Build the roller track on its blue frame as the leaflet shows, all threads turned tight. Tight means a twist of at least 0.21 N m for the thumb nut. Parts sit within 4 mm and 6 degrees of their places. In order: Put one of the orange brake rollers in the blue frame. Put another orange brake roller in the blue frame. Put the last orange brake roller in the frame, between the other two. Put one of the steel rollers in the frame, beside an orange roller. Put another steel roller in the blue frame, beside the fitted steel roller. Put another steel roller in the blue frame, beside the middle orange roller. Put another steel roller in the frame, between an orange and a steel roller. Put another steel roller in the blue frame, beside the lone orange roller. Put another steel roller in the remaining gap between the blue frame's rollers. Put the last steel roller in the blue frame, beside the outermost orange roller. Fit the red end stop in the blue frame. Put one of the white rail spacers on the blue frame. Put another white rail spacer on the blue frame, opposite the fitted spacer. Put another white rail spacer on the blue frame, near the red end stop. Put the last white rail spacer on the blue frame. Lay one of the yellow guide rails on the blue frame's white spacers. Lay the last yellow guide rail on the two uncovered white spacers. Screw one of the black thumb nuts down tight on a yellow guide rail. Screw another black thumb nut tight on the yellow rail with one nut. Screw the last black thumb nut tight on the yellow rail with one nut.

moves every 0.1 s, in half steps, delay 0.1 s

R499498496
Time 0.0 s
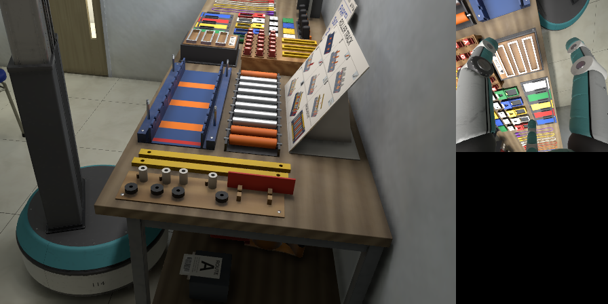C534 R474582655500600500472500596158t500410647i585472647m553573647r447573647l415472647e420448605

B498497500
B492489500
B483478501
B476467501
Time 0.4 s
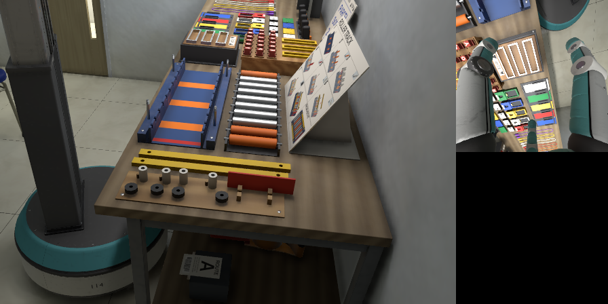C534 R473582652500600499472501596158t500410647i585472647m553573647r447573647l415472647e419448603

B471460501
B468456501
B467456501
B469459501
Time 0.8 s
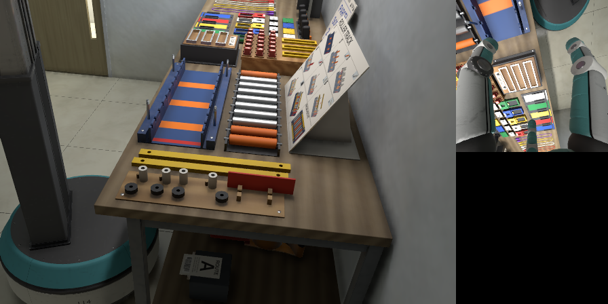C534 R464581629500600500472500596158t500410647i585472647m553573647r447573647l415472647e410448579

R499500503 B474465501
B480473501
B488484500
hold
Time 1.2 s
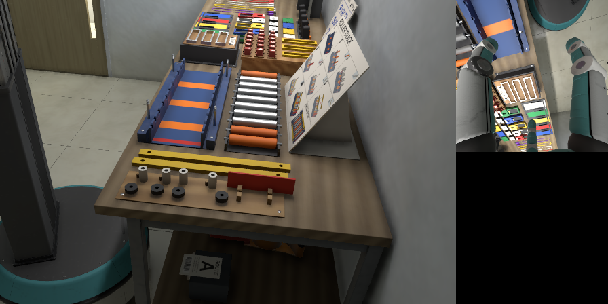C534 R459581615500600500472500596158t500410647i585472647m553573647r447573647l415472647e406449567

hold
B500500500
Ri503499499l497499499
Ri511497495l489497495
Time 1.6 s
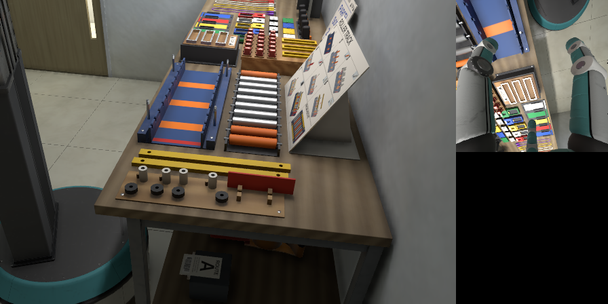C534 R459582616500600500472500596158t500410647i586472647m553573647r447573647l414472647e405449565

Ri514496493l486496493
Ri522493485l479493486
Rl483494488
Ri512496490l488496490
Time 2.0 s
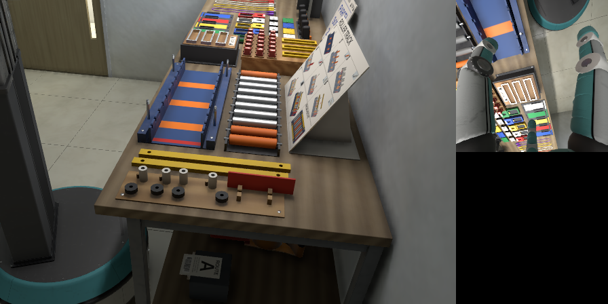C534 R459582615500600500472500596158t500410647i606466635m553573647r447573647l394465635e405449565

Ri507498495l493498494
Rl497499497
Rt500501500
R511504495500502500500t500504500m498497500r502497500
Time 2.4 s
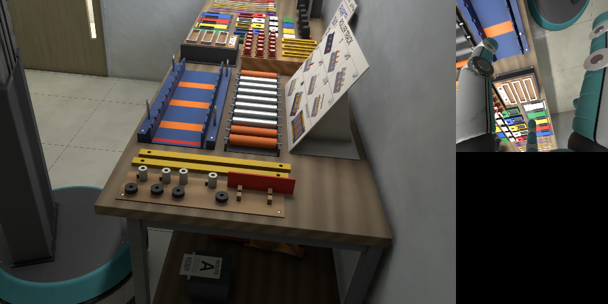C534 R459582615500600500472500596158t500410647i613464629m553573647r447573647l388464629e405449565

R529510491497504499500t500507500m496494500r504494500
R548518487496506499500t500510500m494492500r506492500
R562522483496508499500t500510500m494491500r506491500
R576528481495510497500t500508500m494491500r506491500
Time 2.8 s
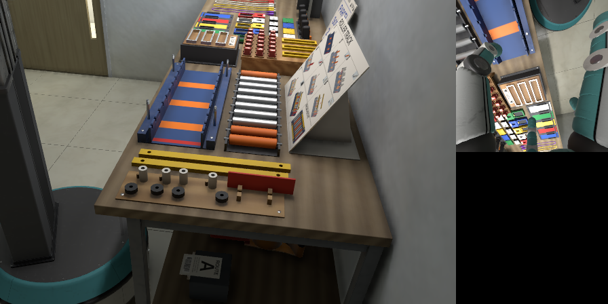C534 R466585613500600498475502597146t500419647i613464629m548565647r452565647l387463629e409451566

R587532477495512497500t500506500m494491500r506491500
R593534475493514498500t500505500m493491500r507491500
R595534476493514498500t500506500m493491500r507491500
R597536476492514496500t500507500m493491500r507491500
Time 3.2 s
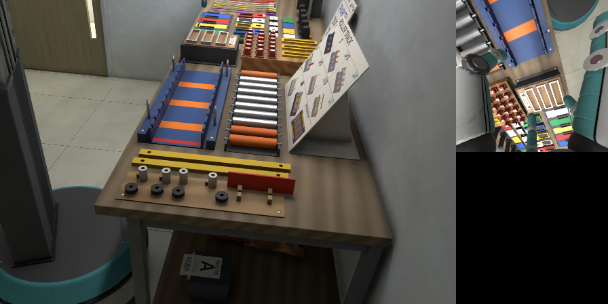C534 R485592609500600493484507599122t500428647i613464629m540554647r460554647l387463629e421459570

R597536476492514496500t500508500m494491500r506491500
R595536476491514499500t500508500m493491500r507491500
R595534476491514499500t500508500m493491500r507491500
R597534476493514498500t500508500m493491500r507491500
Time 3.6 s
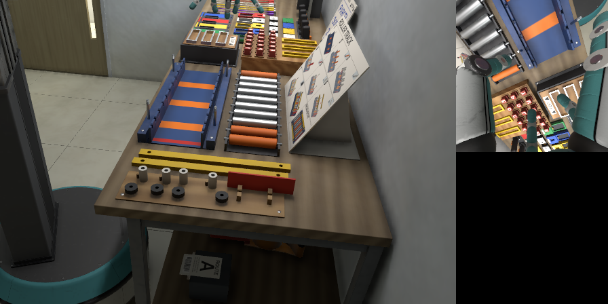C534 R506600604500599487495513599098t500438647i613464629m532544647r468544647l387463629e436472573

R595534476493512498500t500508500m493490500r507490500
R589534476493512498500t500509500m493490500r507490500
R579530479493512498500t500510500m493490500r507490500
R568524483496510499500t500511500m493490500r507490500
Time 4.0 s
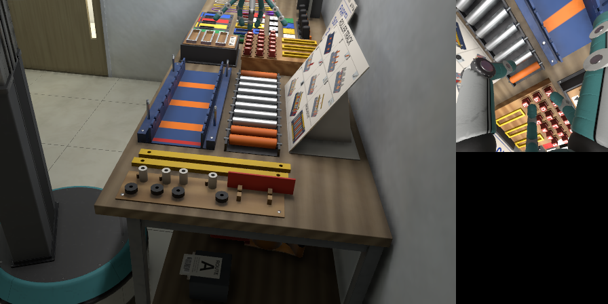C534 R529608599498598481505519598069t500450647i613464629m523531647r477531647l387463629e450494573

R555520487497506499500t500511500m493490500r507490500
R534512489497504499500t500511499m496495499r504495499
Rt500511499m497496499r503496499
Rt500511500
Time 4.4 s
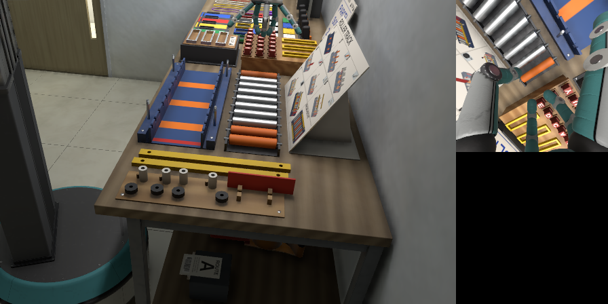C534 R537612597497598479509521597048t500462647i613464629m517523647r483523647l387463629e454504573

R497496499t500503500
Rt500505498i497500502m496494498r504494498l502501502
Rt500502500i500499500m500500501r500500501l499500500
Rt500501500m500500501r500500501
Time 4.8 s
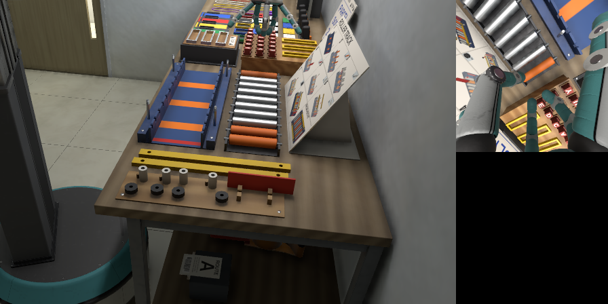C534 R537612597497598479509521597036t500470645i612464630m514520646r486520646l388464630e454505573

R496496495t500507498i498501502m497496498r503496498l503501502
Rt500501500i500501500m501501500r499501500l501500500
Rt500500501m502502500r498502500l498499498
Rt500499502m502503501r498503501l498499498
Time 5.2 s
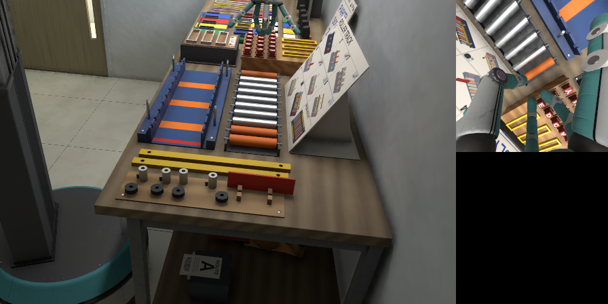C534 R536611597498598479509521597036t500473646i612464630m515520646r485520646l391465633e454504573

Rl497499497
R499500498l497499497
R499508498e500514500
R497522497e500526500
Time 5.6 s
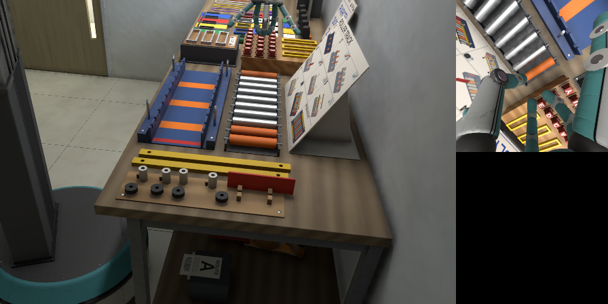C534 R537612597498598479509521597037t500473647i613464629m516521646r484521646l390464632e454505573

R497536497e500540500
R499546498l497499497e500550500
R499546498e503550501
R499538496e500542500
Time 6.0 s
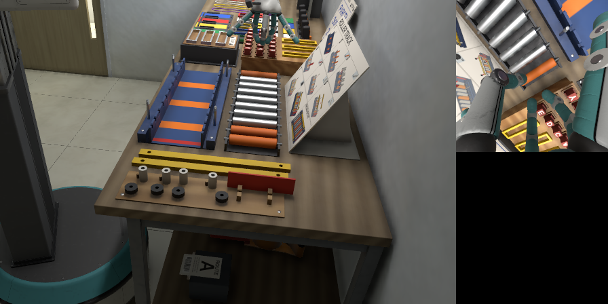C534 R536621597497598479509521597037t500473647i613464629m516521646r484521646l389464631e455511573

R499530496e500538500
R497532497e500540500
R497536499e500542500
R499534498e500542500
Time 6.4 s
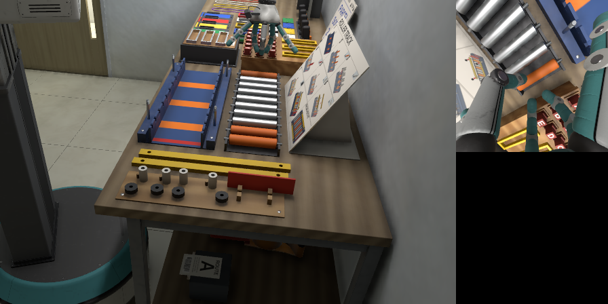C534 R536629597498598479509521597037t500473647i613464629m516521646r484521646l389464630e455519573

R499534498e500542500
R499536498e500542500
R497532499e500538500
R497530499e500538500
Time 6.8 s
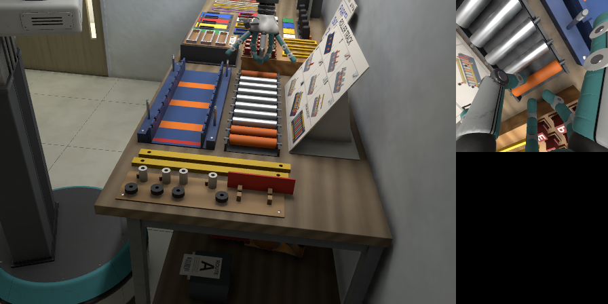C534 R536637597498598479509521597037t500473647i613464629m516521646r484521646l389464630e455528573

R499526496e500536500
R499516496e499526498
Re497512499
hold
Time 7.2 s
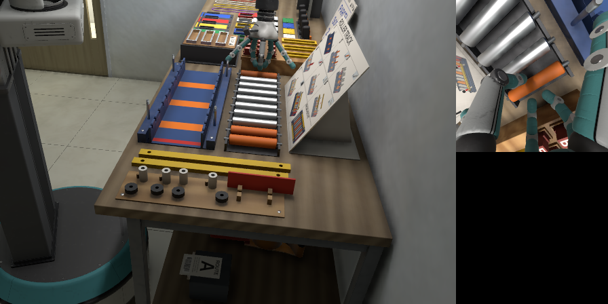C534 R536641597498598479509521597037t500473647i613464629m516521646r484521646l389464630e454534573

hold
hold
R497500499
R496504499
R494510502501500497500
